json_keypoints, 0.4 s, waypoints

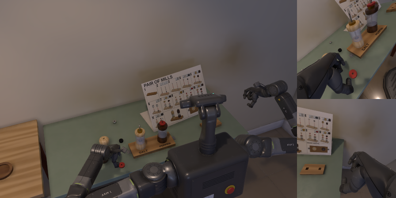R 369 -471 176, 12 38 -92, 95 -30 0, 29, tips 16 17 107, 16 77 107, 6 43 74, -10 40 66, -21 40 59. L 349 299 47, -8 -19 -98, -92 40 0, 28, tips 16 -17 107, 16 -77 107, 6 -44 74, -10 -40 66, -21 -39 60. Base. Camera -531 452 1164, 73 -27 -63, -36 -93 -2
{"right": {"points": [355.2, -516.0, 286.0, 346.2, -463.6, 175.7, 392.4, -478.3, 175.6], "thumb": [16.0, 16.5, 107.0], "index": [16.1, 76.9, 107.1], "middle": [6.3, 43.2, 74.0], "ring": [-9.8, 39.9, 66.0], "little": [-21.4, 39.5, 58.9]}, "left": {"points": [359.6, 321.4, 164.6, 327.2, 308.5, 47.3, 371.6, 289.4, 47.1], "thumb": [16.3, -16.9, 106.6], "index": [16.3, -76.9, 107.4], "middle": [6.4, -43.6, 74.2], "ring": [-9.8, -40.1, 66.2], "little": [-20.9, -38.9, 59.5]}, "base": [0.0, 0.0, 0.000]}

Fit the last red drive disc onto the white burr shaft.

{"right": {"points": [355.2, -516.1, 286.0, 346.1, -463.7, 175.7, 392.4, -478.4, 175.6], "thumb": [15.9, 16.1, 106.8], "index": [16.1, 77.0, 107.1], "middle": [6.3, 43.4, 73.3], "ring": [-9.8, 40.0, 65.6], "little": [-21.2, 39.5, 58.7]}, "left": {"points": [356.5, 312.8, 110.6, 324.0, 299.9, -6.7, 368.4, 280.8, -6.9], "thumb": [16.2, -17.3, 106.4], "index": [16.3, -76.3, 107.3], "middle": [5.6, -43.5, 74.3], "ring": [-9.9, -40.2, 65.7], "little": [-21.0, -39.1, 58.8]}, "base": [0.0, -0.1, 0.000]}
